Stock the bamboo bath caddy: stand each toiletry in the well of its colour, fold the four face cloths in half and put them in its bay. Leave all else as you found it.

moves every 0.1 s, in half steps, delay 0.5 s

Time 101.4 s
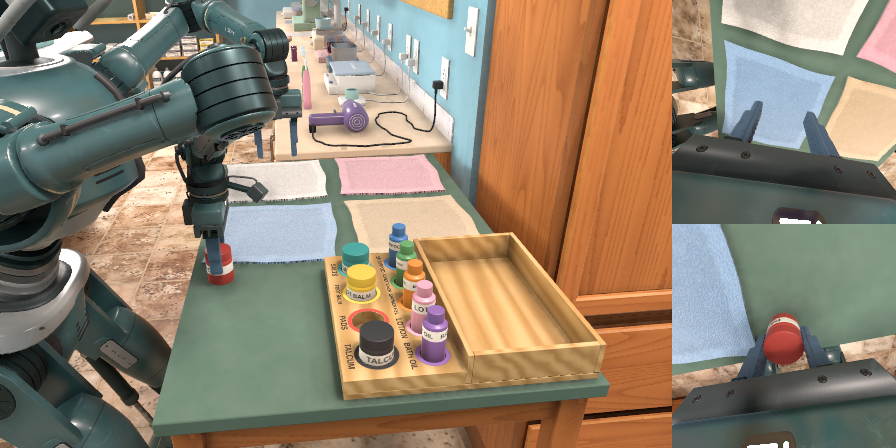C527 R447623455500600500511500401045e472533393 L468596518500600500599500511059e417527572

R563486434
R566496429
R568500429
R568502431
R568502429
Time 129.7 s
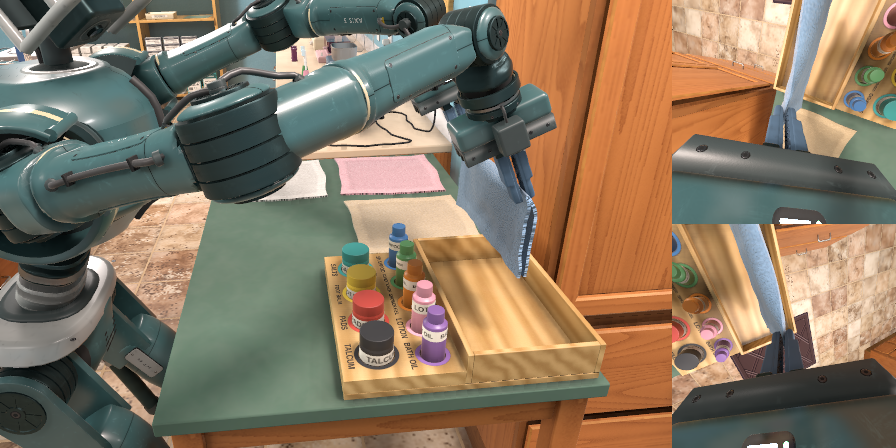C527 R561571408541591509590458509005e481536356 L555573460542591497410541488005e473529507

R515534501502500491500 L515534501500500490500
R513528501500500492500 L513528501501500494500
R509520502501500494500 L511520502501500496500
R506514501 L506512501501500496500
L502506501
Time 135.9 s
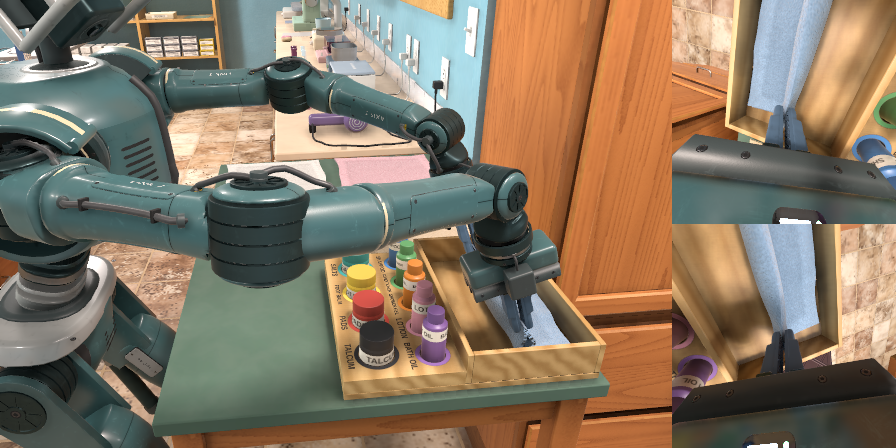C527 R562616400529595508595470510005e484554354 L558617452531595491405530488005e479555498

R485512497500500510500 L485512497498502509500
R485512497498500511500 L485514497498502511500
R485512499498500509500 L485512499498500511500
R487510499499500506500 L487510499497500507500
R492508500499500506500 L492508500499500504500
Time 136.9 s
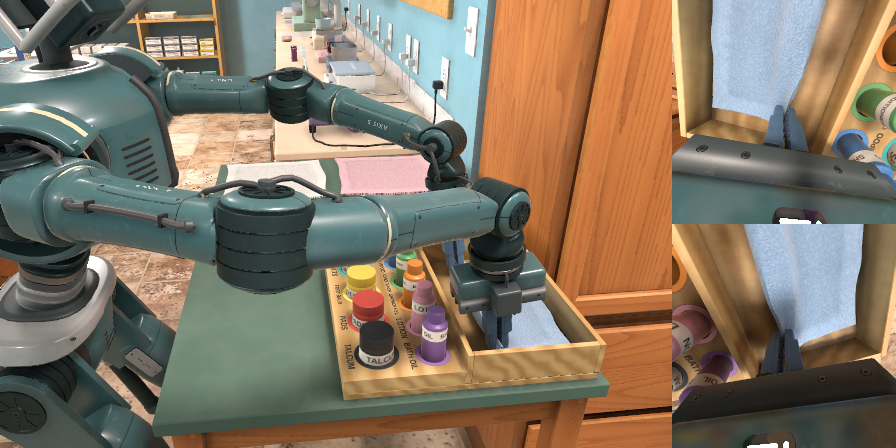C527 R554623399513599507599487510005e485557355 L550624451515598487402513488005e479559497

hold
hold
R500502500500500500521 L500502500500500500521
hold
hold
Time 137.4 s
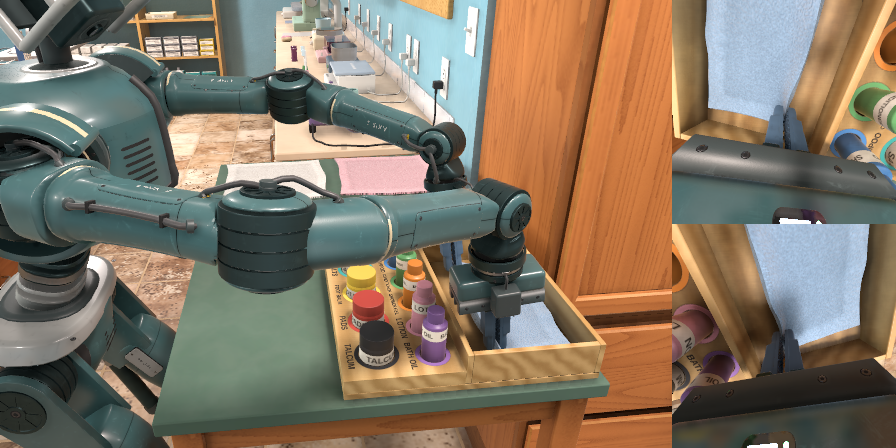C527 R554623399511599506599488510005e485557356 L549625451514598488401512488005e479559497

hold
hold
hold
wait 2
R498488499 L498488500
R496478499 L498478499
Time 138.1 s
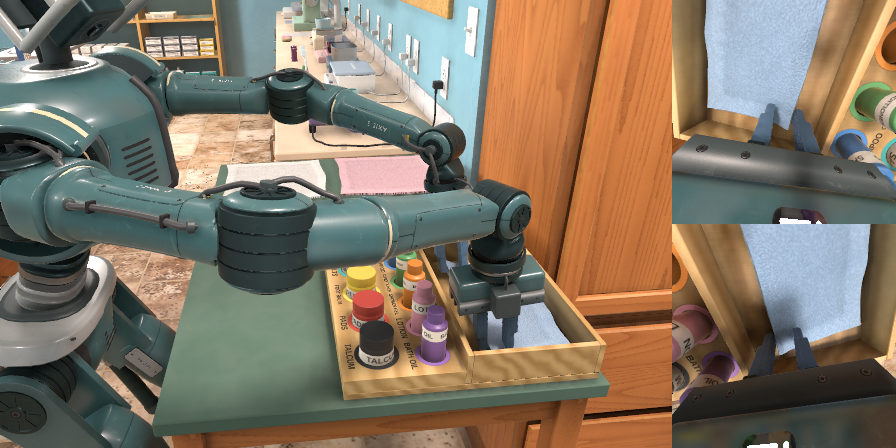C527 R554623399511599506599488510026e485557356 L549625451514598488401512488026e479559497

R496470499 L496470499
R496468499 L496468499
R498466499 L498466500
R498464500500500498507 L498464499500500500507
R500452502 L500452500500500498500
R504440501501500496508 L502440501501500496512
R505434503501500496500 L503434503501500496500e495456503
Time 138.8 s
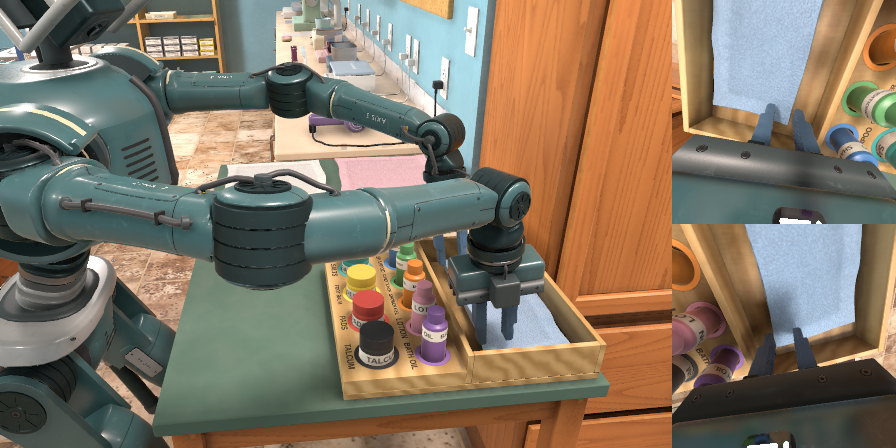C527 R553618399511599506599488510026e484556355 L549620451514598488401512488026e479557498

R502438508501500496504 L502436508501500496503
R497450531 L495450532
R491464558 L486466557502498500503
R483482578499498502500e514482542 L481482578505498503500
R481494587499498502505e518486551 L477494587
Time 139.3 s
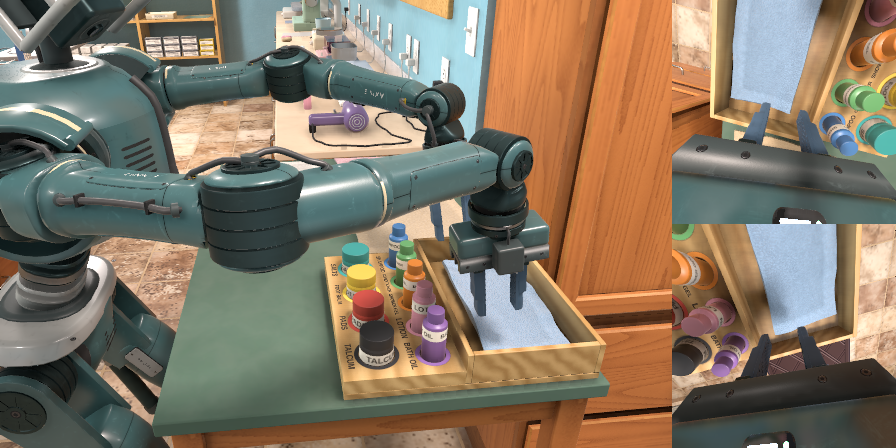C527 R553605399514599507598485510038e483550354 L549607451516598488402514488039e478550500

R480500591499498504500e517492556 L476498590503500505500
R478500593 L476500592505498505505
R478502591501500504500 L476500590505498505500
R480500589501498504504 L475498588505500505500
R483500584 L478498583503500505500
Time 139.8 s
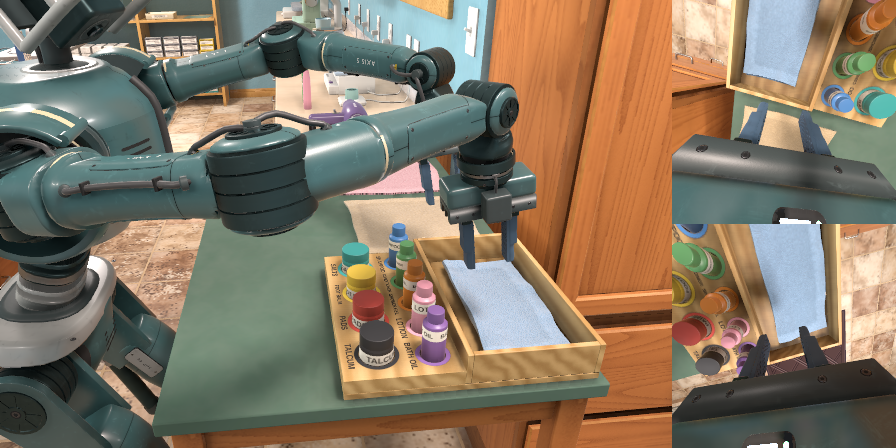C527 R551595412514599507598485511046e485544359 L546597464517598490402515488045e476541511

R484500573499500502500 L480500574503498503503
R488500554 L486500555503498503500
R492498535500500502500 L491500533
R497500515 L495500513
L499500504
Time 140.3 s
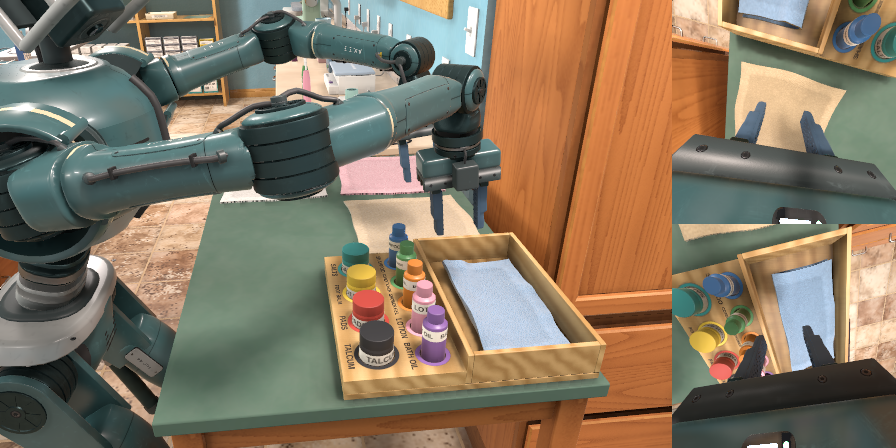C527 R546595437511599507599488512051e489543375 L539597489513599494402512487050e470538531

hold
hold
hold
B500504500
B501510500
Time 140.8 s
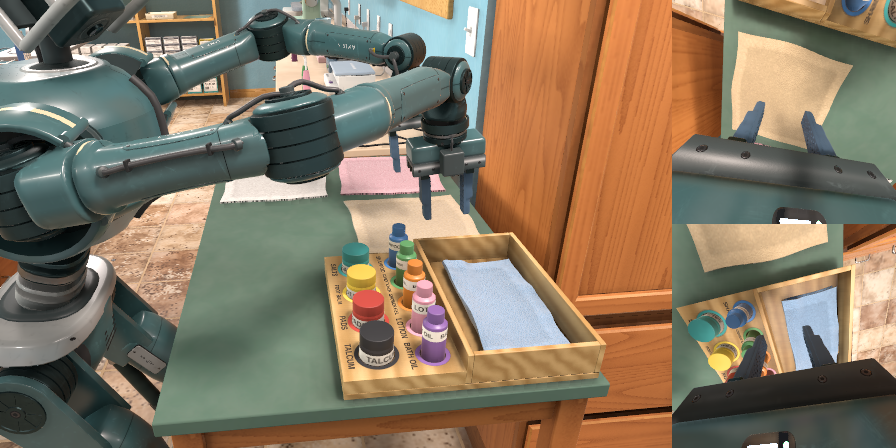C527 R543595447509599506599490512051e490543386 L536597499511599496401510486053e466538540

B501517500
B502523500
B502528500
B503531500
B503533500
B503534500
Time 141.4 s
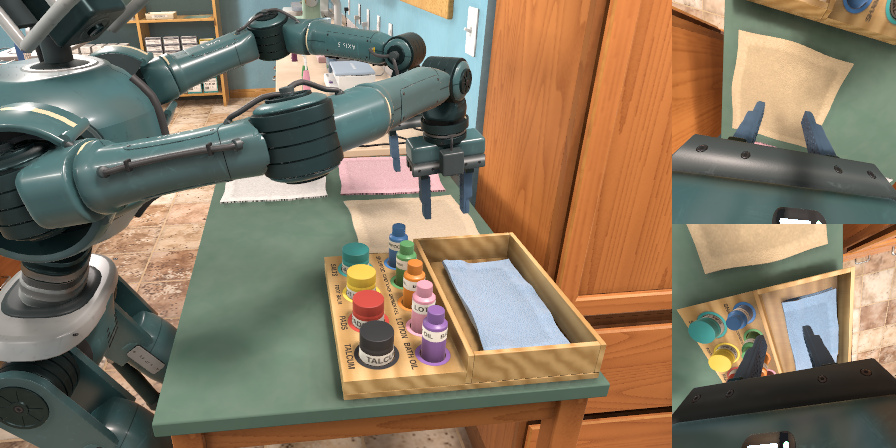C527 R543595449509599507599490512051e490544388 L536597501511599496401510486053e466538541

B502533500
B502530500
B502526500
R500500498 B502522500
B501516500
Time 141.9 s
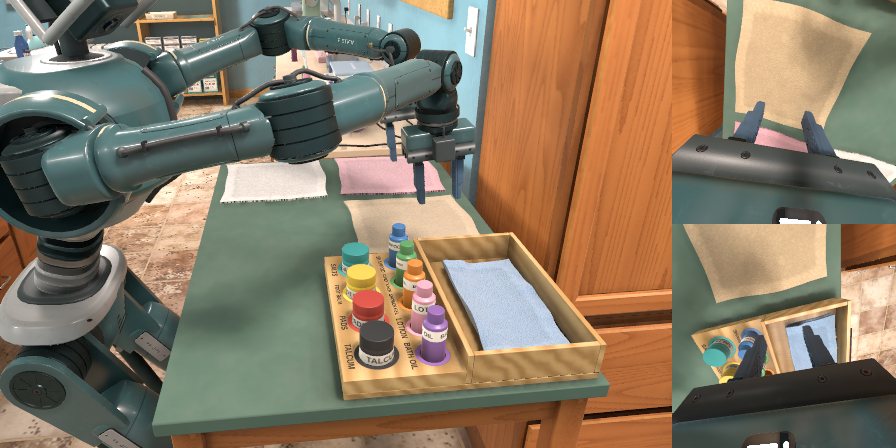C527 R543595464509599506599490512051e490543403 L536597516511599496401510486053e465538557

B500508500
hold
hold
hold
hold
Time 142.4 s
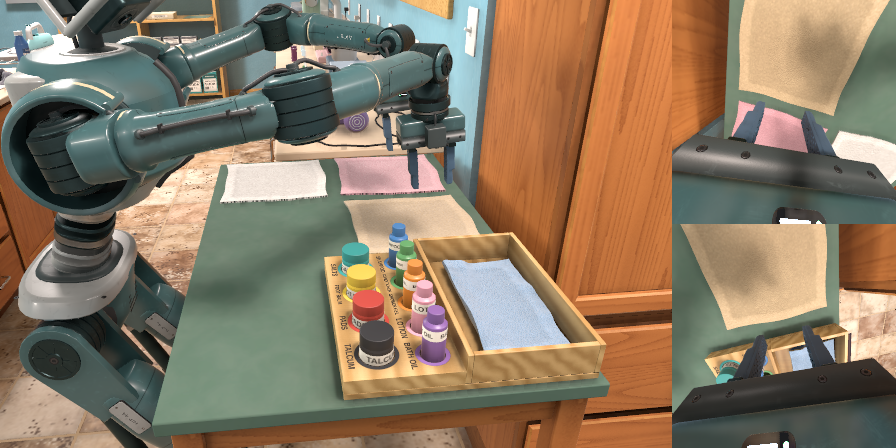C527 R542596480509599506599490512051e489543418 L535597532511599496401510486053e465538572

hold
hold
R500512498500500502500 L500512500500500502500
R498528499499502504500 L500528498499502504500
R497550497499502506500 L501552498499502506500
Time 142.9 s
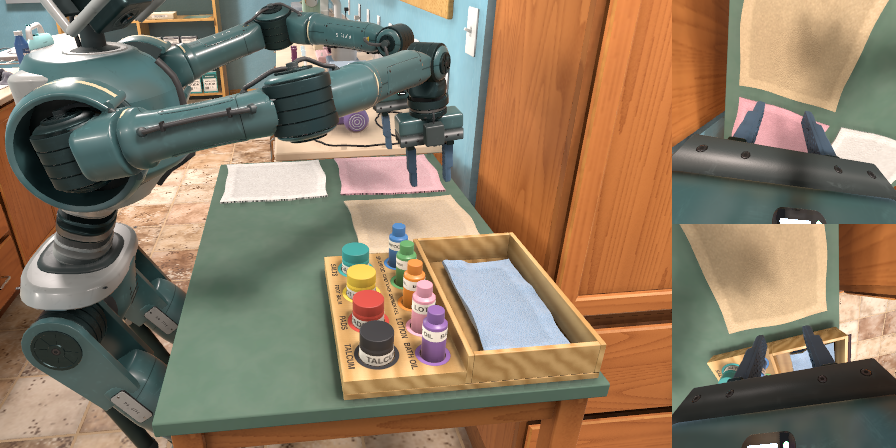C527 R542595482509599506599490512051e489543420 L535597534511599496401510486053e464538574

R495568497500502508500 L501568498500502508500
R495578495498502511500 L501578496498504511500
R495578495498504511500 L501578496498504509500
R495568497 L501568498499502506500
R496556499499502502500 L500556498499502504500
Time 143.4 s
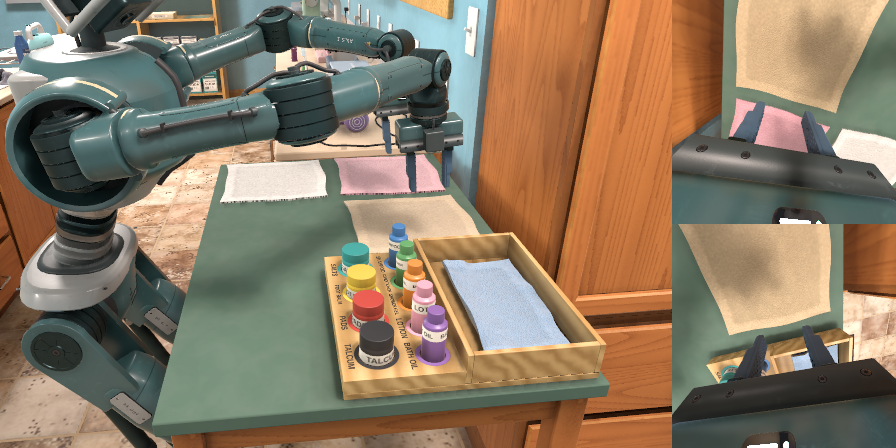C527 R542599481507600506599492511051e489545420 L535601533509600495401508487053e465540574

R498550499499500502500 L500548498
R500544500 L500544500
R500534500 L500534502
R500522500 L502522500
R500514500 L500516500
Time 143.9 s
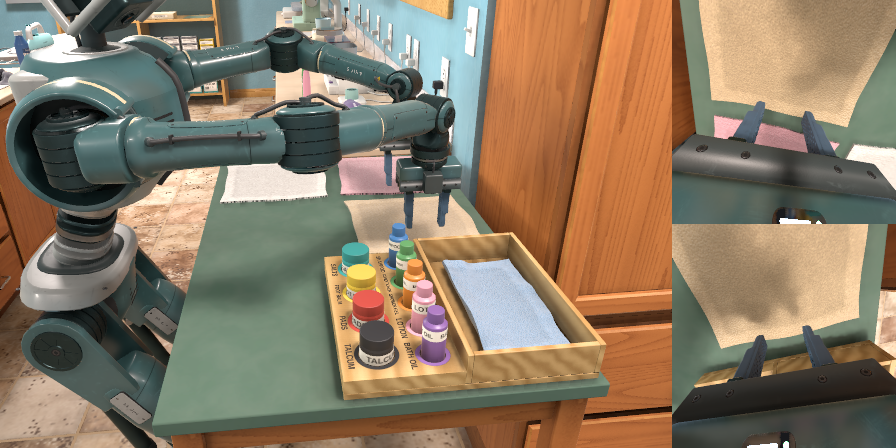C527 R540620480500600505600500509051e490557422 L535622533500600494401500490053e469552570

R500512500 L500512500
L500506500
hold
hold
R500504500
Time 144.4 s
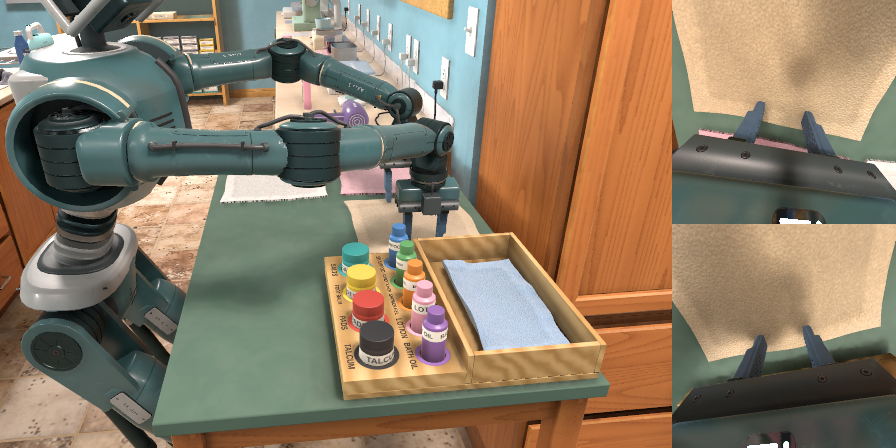C527 R540628480499600505600501509051e490561423 L535630533500600494400500490053e470556569

R500504500500500500497 L500504500500500502496
hold
hold
L500504500500500500497
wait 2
R500504500500500502496 L500504500500500500497
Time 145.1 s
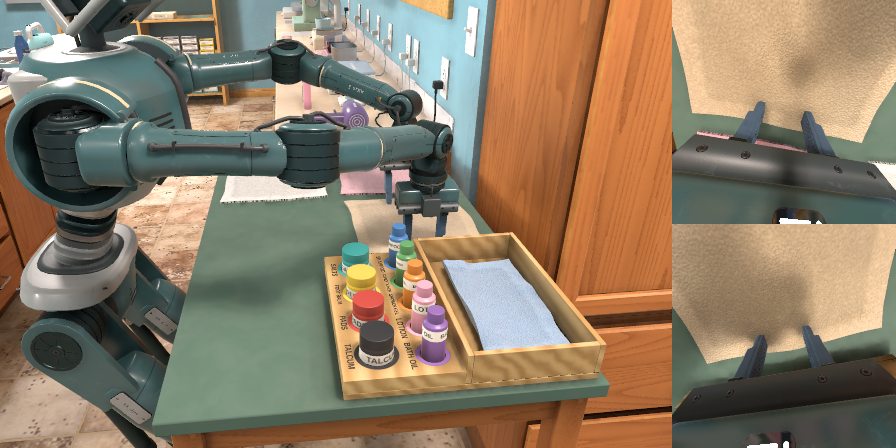C527 R540629480500600505600500509049e490561423 L535630533500600494400500490049e470557569

hold
R500504500500500500496
R500504500500500500497
hold
hold
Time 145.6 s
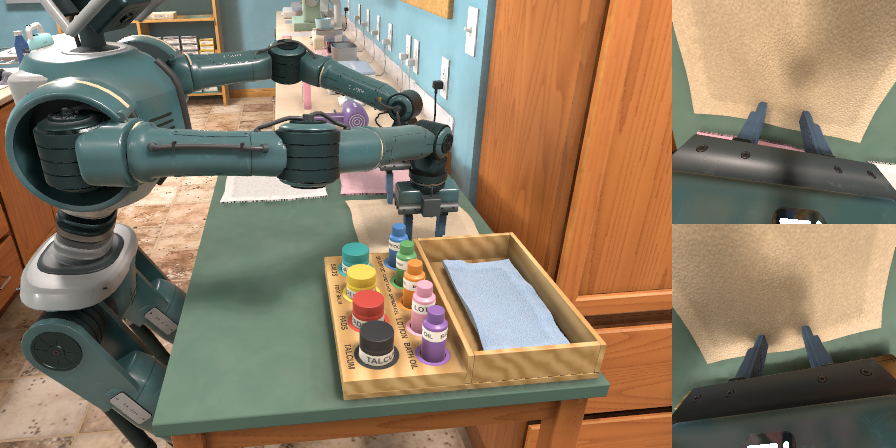C527 R540629480500600505600500509049e490561423 L535630533500600494400500490044e470557568

R500504500500500500497 L498504500500500500496
hold
hold
hold
R498504500500500502496 L500504500500500502496
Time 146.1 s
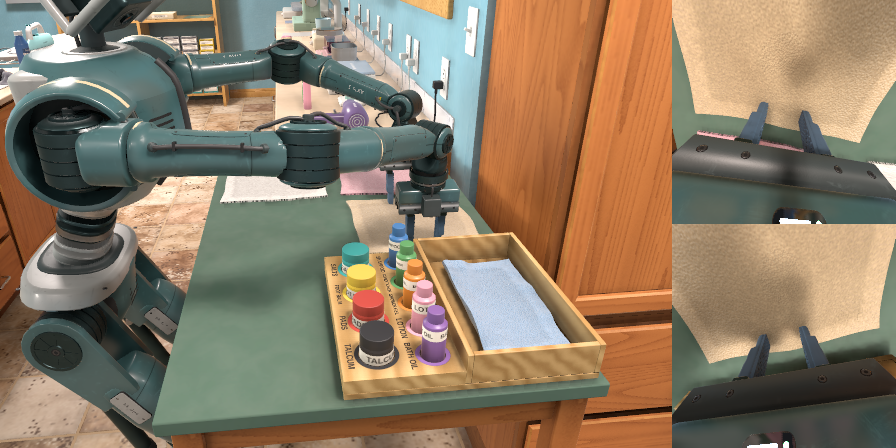C527 R540629480499600505600500509043e490561423 L535630533501600494400500490044e470557568

hold
L500504500500500500497
hold
hold
R500504500498500500496 L500504500500500500497
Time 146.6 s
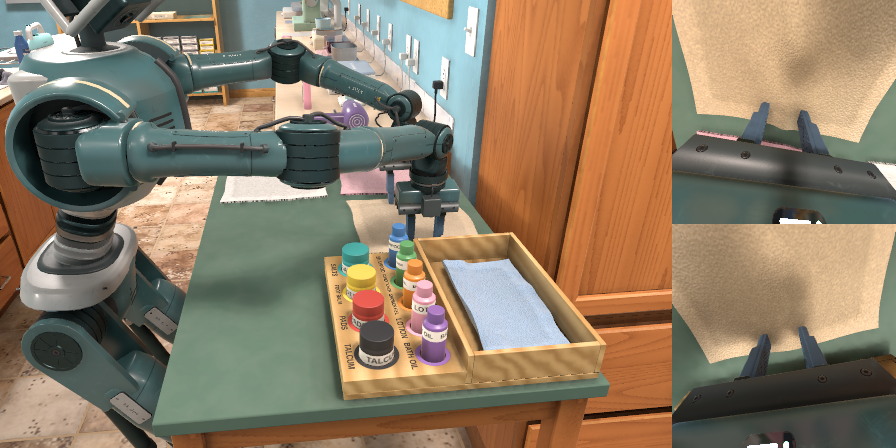C527 R540629480499600505600500509037e490561423 L535630533500600495400500490037e470557569

hold
R500504500500500500497
hold
hold
R500504500500500500497 L500504502499500502496
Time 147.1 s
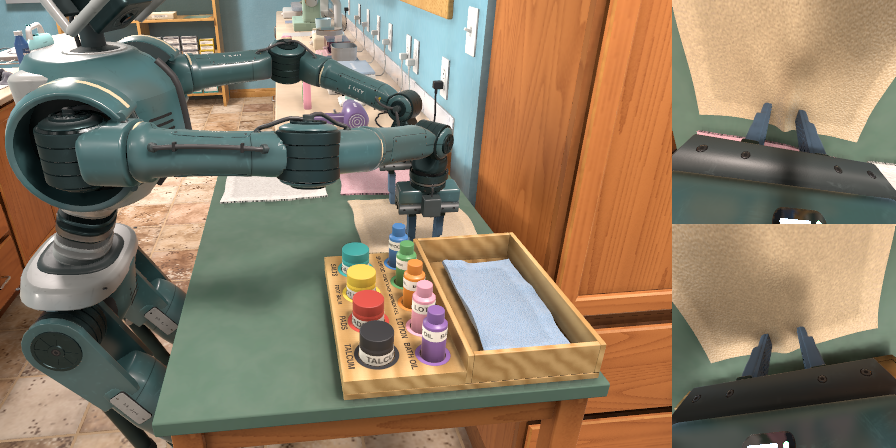C527 R540629480499600505600500509034e490561423 L535630533501600495400500490033e470556569

hold
L500504500500500500497
hold
hold
hold
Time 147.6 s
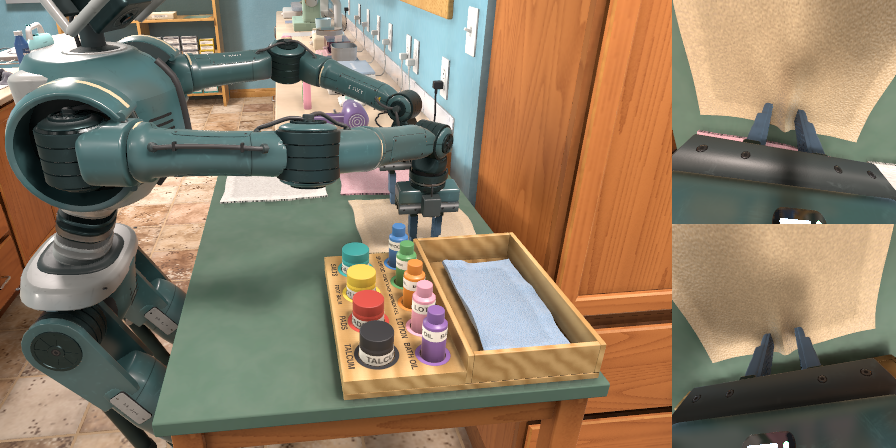C527 R540629481500600505600500509029e490561423 L535630533500600494400500490029e470557569

R500504500500500502496 L500504500500500500497
hold
R498504499498500500497
hold
R500504500500500500497 L500504500500500502496
hold
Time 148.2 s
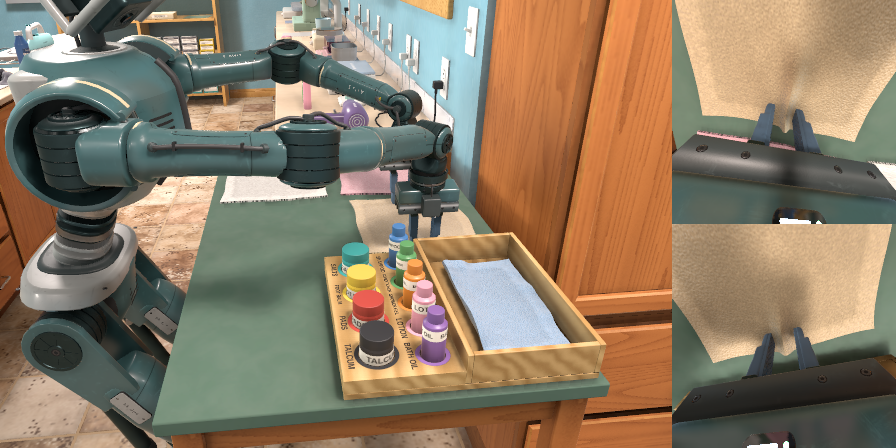C527 R540629481500600505600500509029e490561423 L535630533501600494400500490027e470557569

hold
hold
R500504498500500502496 L500504500500500500496
hold
L500504500500500500497
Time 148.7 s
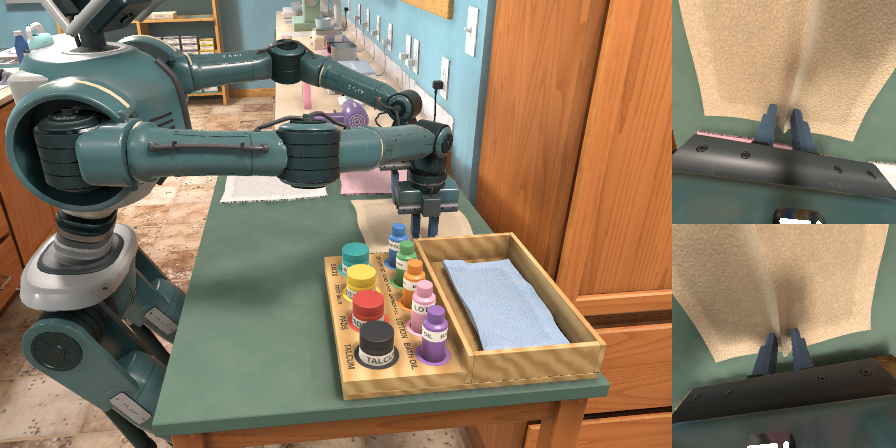C527 R540629481500600505600500509020e490561423 L535630533500600494400500490021e470557568

hold
R500504500498500500496 L500504502500500500497
hold
hold
hold
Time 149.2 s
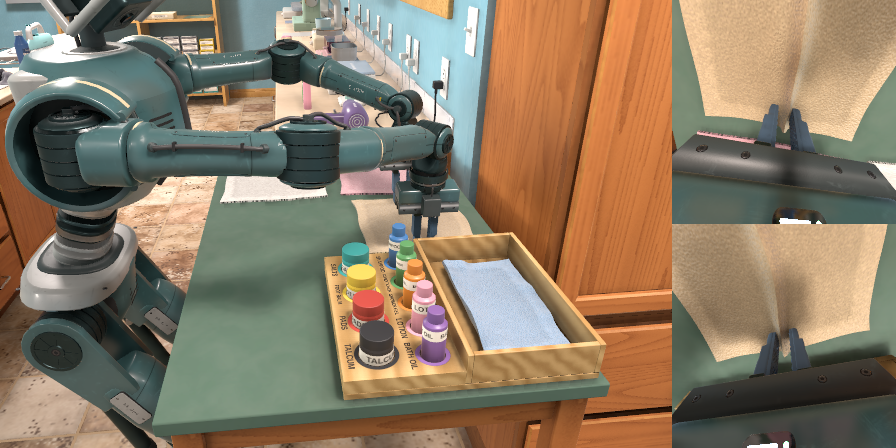C527 R540629481499600506600500509016e490561423 L535630533500600495400500490017e470557568

R500504498500500500497 L500504500500498500497
R500504498500500500497 L500504500500498500497
R500504500500500500497 L500504500500500500497
hold
R500504500500500500497 L500504502500500500497
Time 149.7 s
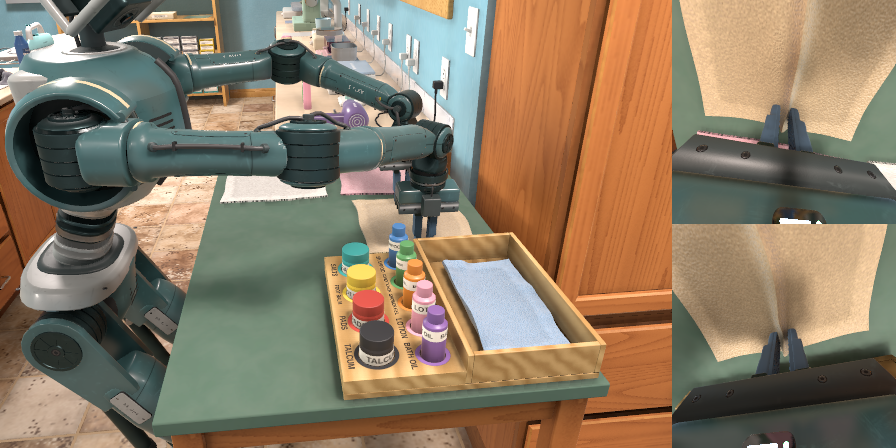C527 R540629481499600505600500509013e490561424 L535630533500600495400500490013e470557568

hold
hold
hold
hold
R500504500500500502505 L500504500500500500505
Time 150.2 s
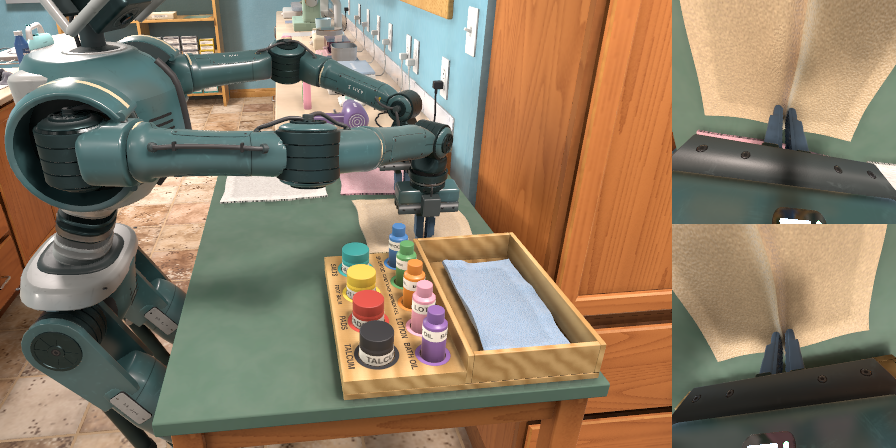C527 R540629481500600505600500509005e490561423 L535630533501600495401500490005e470557569

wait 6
R500496500 L500496502
R500488500500500498500 L500488502
R502476500 L500476500
R501466498500500498500 L500464500500500498500
R500458498500500498500 L500456500499500496500
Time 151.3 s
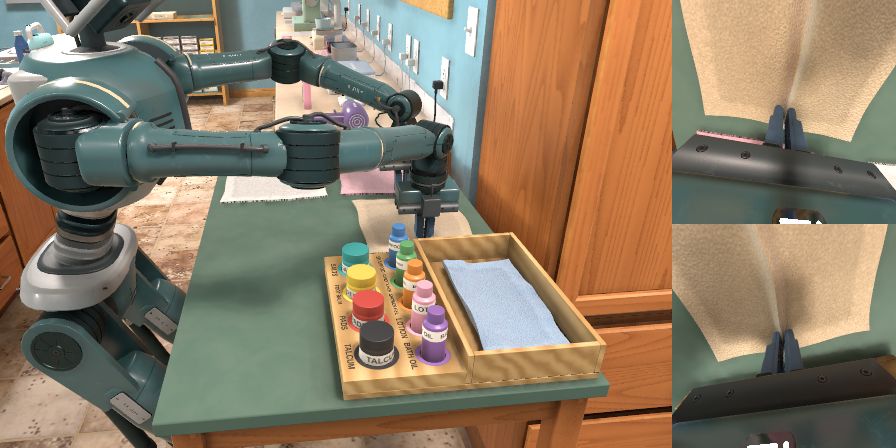C527 R540629481499600505600500509005e490561423 L535630533501600495401500490005e470556569

R500454500499500496500 L500454500501500496500e494470508
R500450500501500496500 L500452500e491470506
R500452500 L500452500501500498500e493470504
R500452500501500498500 L500452500499500496500
R500454500499500496500 L500452500499500496500
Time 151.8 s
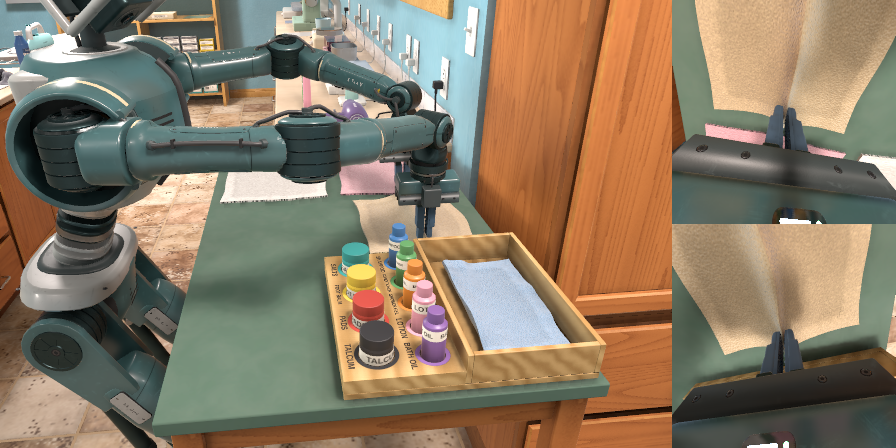C527 R540623480501600505600499509005e490559422 L535624533502600494401501490005e470554570

R500452500499500494500 L500452500501500496500
R502452500501500494500 L500452502501500494500
R504448501502500491500 L502448501502500491500
R506444501501500487500 L504444501501500487500
R506440501501500485500 L506440501503500485500
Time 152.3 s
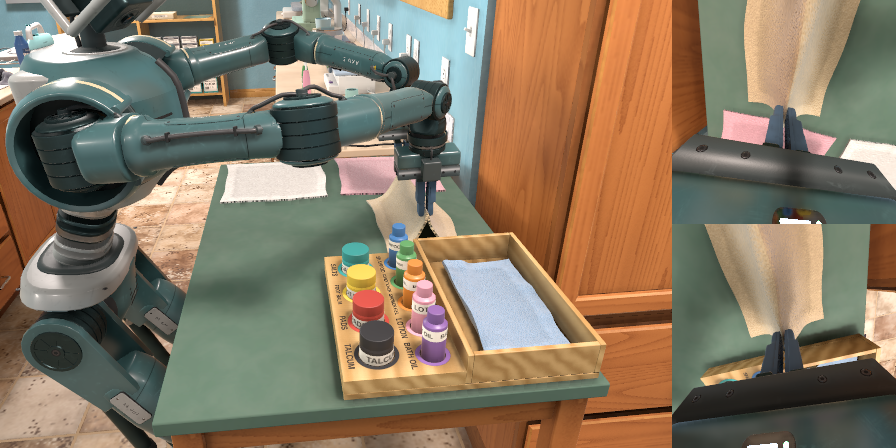C527 R540609480504600506599495509005e490550419 L535610533506600494401505490005e467545572

R508440498502500483500 L508440500502498483500
R516444490502500483500 L514444489502498483500
R524452478502500483500 L521452477500498484500
R534468461503498485500e490480467 L530468462500498484500
R542482449501496485500 L538482450501496485500
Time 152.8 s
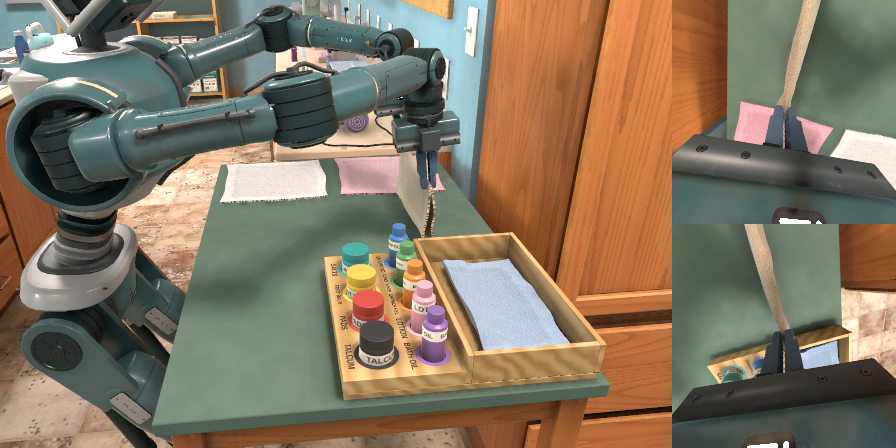C527 R541594481514599506599486509005e489543417 L536595533515599496402515490005e464538575

R545492445501496487500 L540490443501496487500
R547492444502496489500 L540494443502496489500
R545492445502496489500 L538494444499496488500
R545492446501496487500 L539494446499496488500
R543494447501498487500 L539494446499496488500
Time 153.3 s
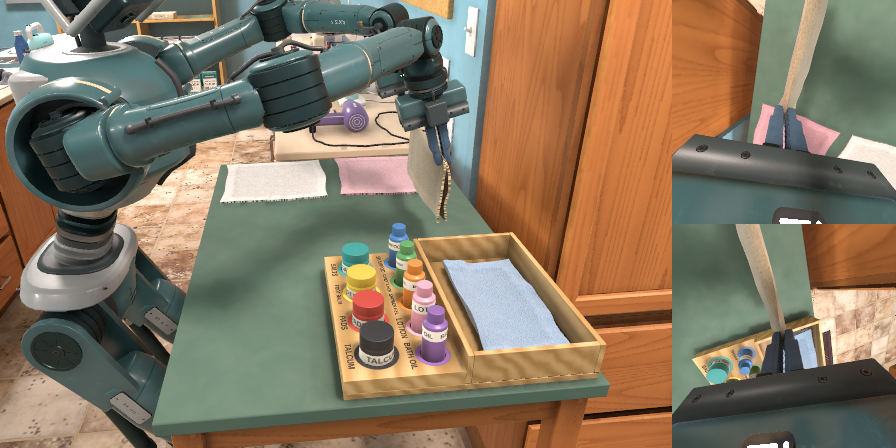C527 R547583474527596509596472509005e487537412 L541585527528596497405528488005e464533572

R543494447502498489500 L539494446499496488500
R538494452502496489500 L534494451500496490500
R534494459502496489500 L529494458500498490500
R527494467500498492500 L525494466500498492500
R522494472 L519496475501498494500
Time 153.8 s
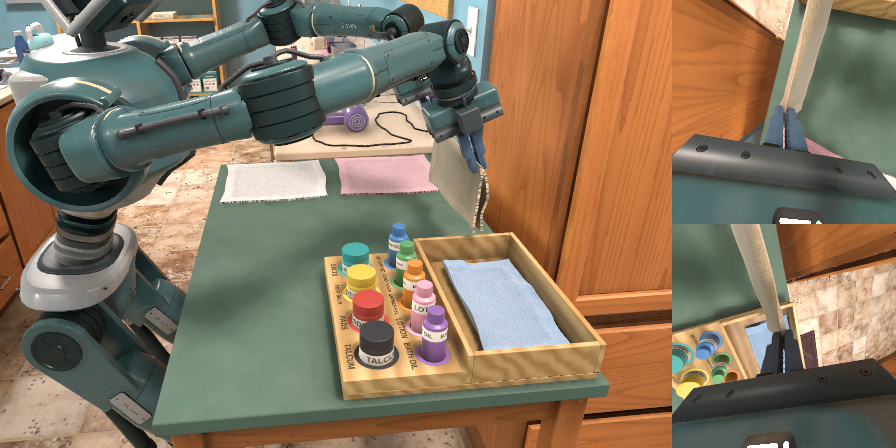C527 R559581460537592511592462512005e485538403 L552583512538592498408537485005e470534558

R516496480499500496500 L512498483501498496500
R509498488 L509498488
R505500495 L504498493500500498500
L501500498
hold
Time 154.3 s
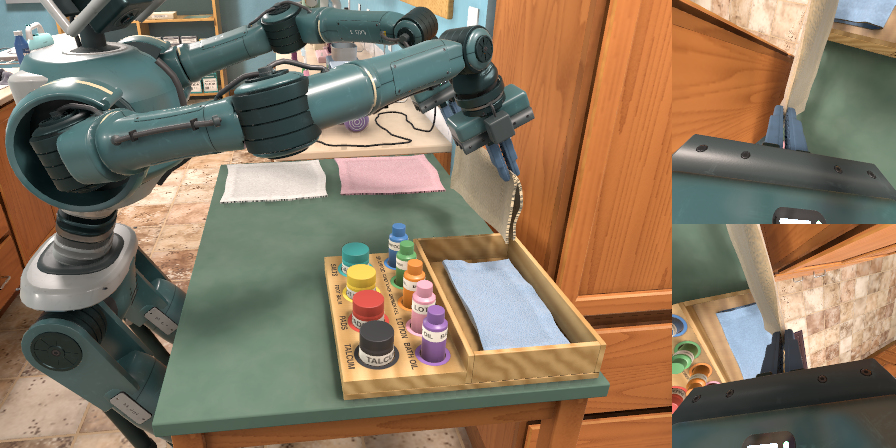C527 R569579447544589513588455514005e484541397 L561581499546589500413545482005e474536542

hold
hold
hold
hold
hold
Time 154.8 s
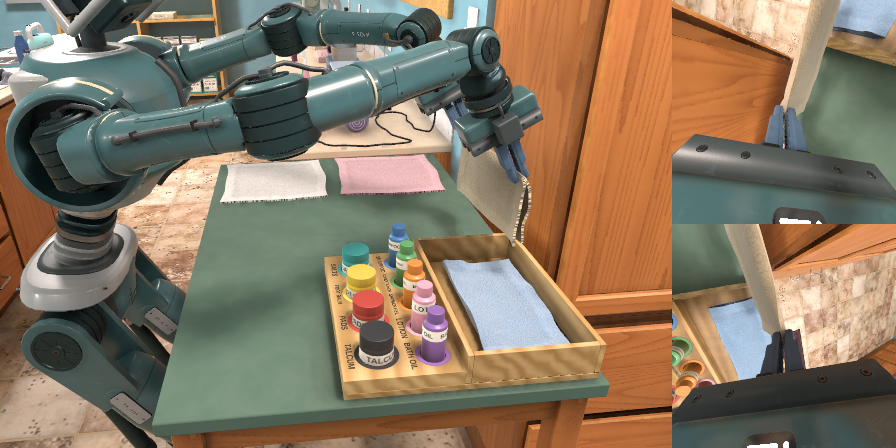C527 R570579446545589513588454514005e484541397 L562581498547588500413547482005e474536540

hold
hold
hold
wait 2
B500497499
B499492498
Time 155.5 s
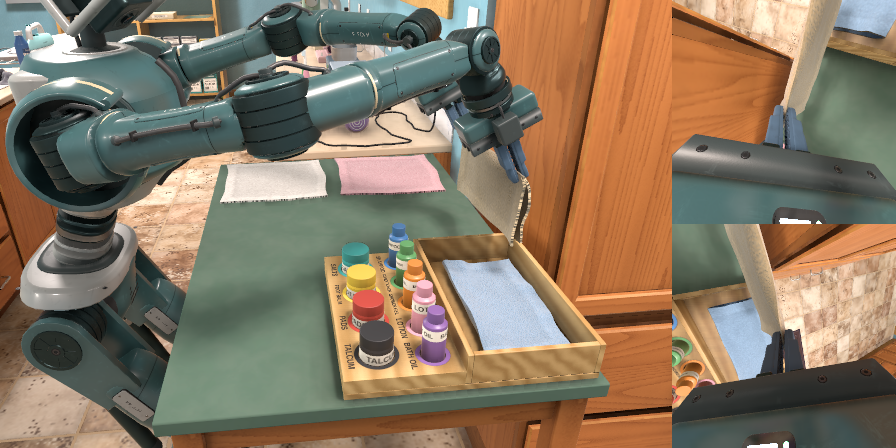C527 R570579446545589513588454514005e484541397 L562581498547588500413546482005e474536540

R500500498502498500500 B499485496
B498479493
B498473492
B498469491
B498467490
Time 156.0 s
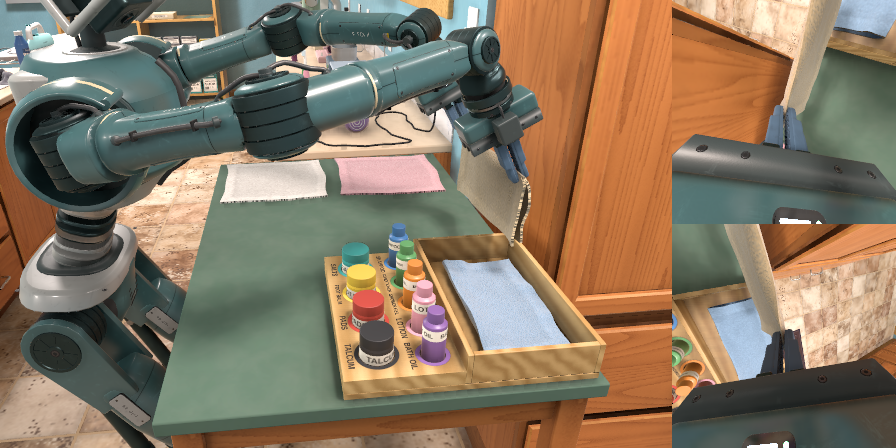C527 R570579445545589512588454514005e484541395 L562581497547588499413546482005e474536539

R501500498 B497467489
B497467490
B497469491
B498473492
B499478493
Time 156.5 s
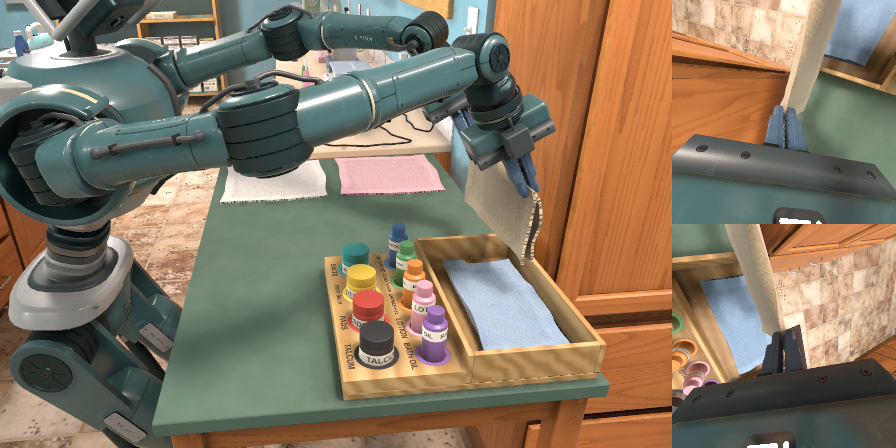C527 R570579429545588512588454512005e482541382 L563581481547588498413546484005e476536526

B499484495
B499491497
hold
hold
hold
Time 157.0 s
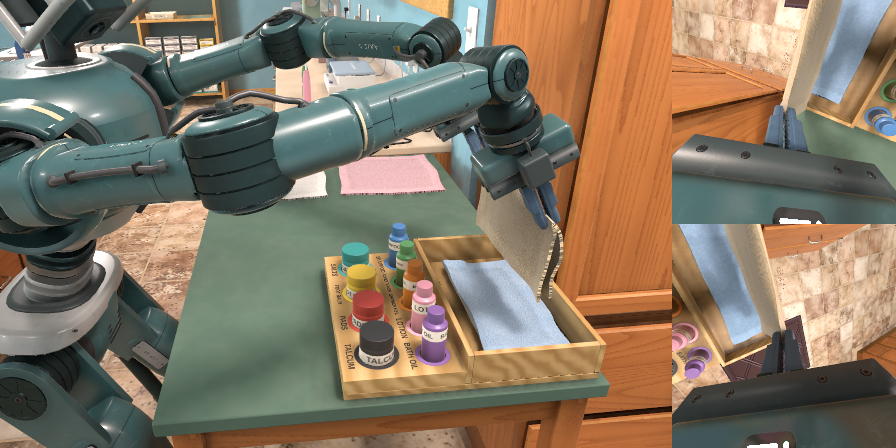C527 R568579403545588511588454509005e479541359 L563581456547588497412547488005e478536503

hold
hold
hold
hold
R500500500
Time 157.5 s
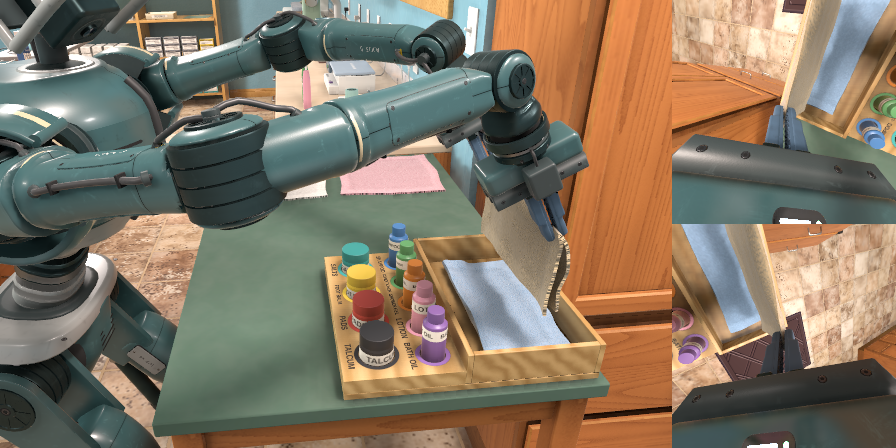C527 R568579399546588510588454508005e478541356 L563581452547588496412547488005e479536500

hold
hold
hold
hold
hold
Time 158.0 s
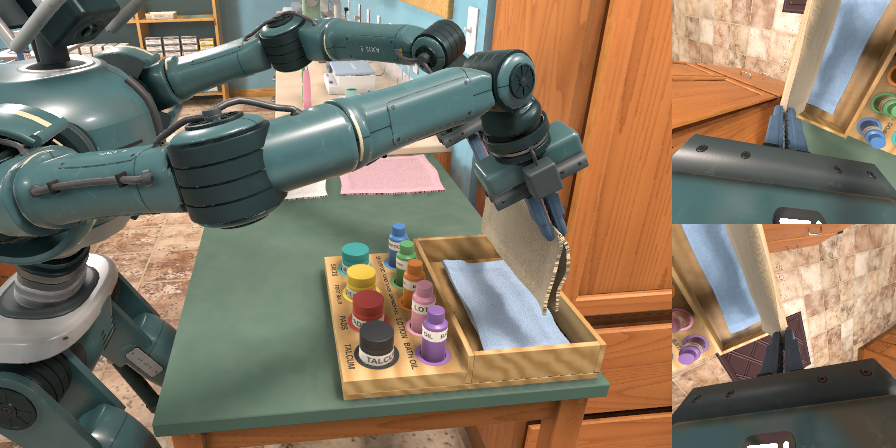C527 R568579399546588510588454508005e478541356 L563581451547588496412546488005e479536500

hold
hold
hold
R504506501501500497500 L504506501501500497500
R509512501500500494500 L509512503500500494500
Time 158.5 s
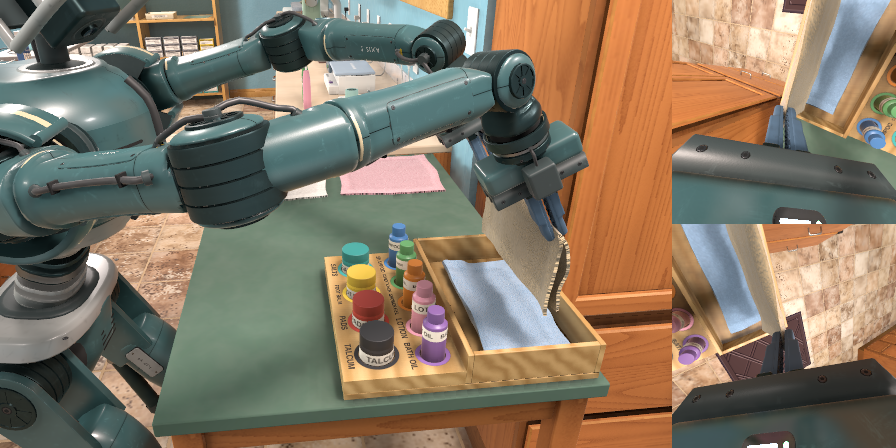C527 R568579399546588510588454508005e478541356 L563581451547588496412547488005e479536500

R516520504500500492500 L516520504500500492500
R520524504501500489500 L521524506501500489500
R523528506502500487500 L525528505502498487500
R525530505502500487500 L525530505502498487500
R522530504503500489500 L522528504501500489500
R518526505501500491500 L520526504501500491500
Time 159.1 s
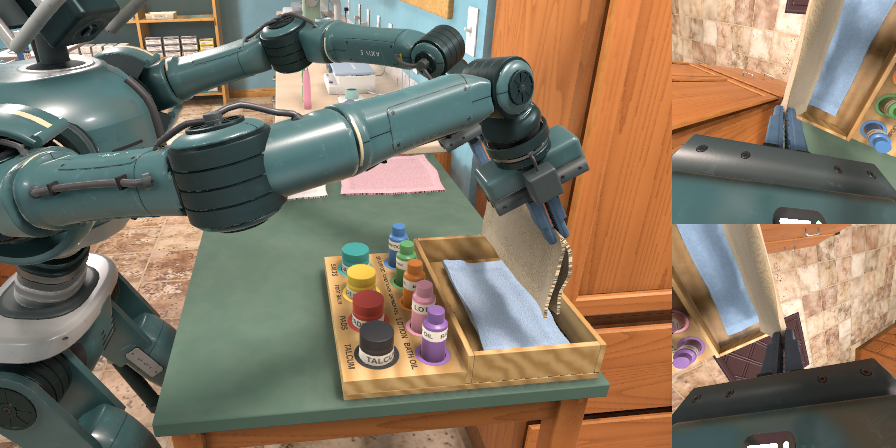C527 R569581399548587510587451508005e478542356 L565583452550587496414549488005e479537501

R515524502500500494500 L516524504500500494500
R513522502500500494500 L513524502500500494500
R511524501 L511524503
R509524501501500497500 L509524501501500496500
R500522500 L500520500500500500500
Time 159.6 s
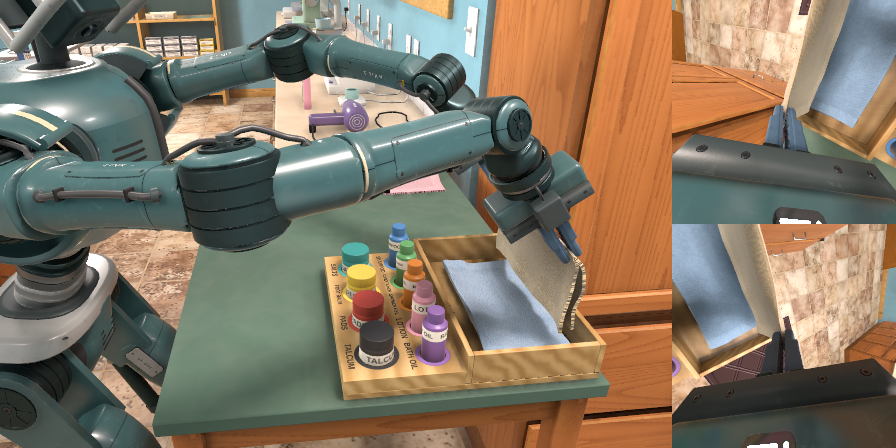C527 R575589401557582512581442507005e479546356 L571590453558581498419557489005e480541501

R489520499499500503500 L489520499
R482518497498500507500 L483516499500500506500
R480516498499500509500 L482516497500500508500
R482516497500500508500 L482518497499500509500
R482518497499500509500 L480518498499500509500
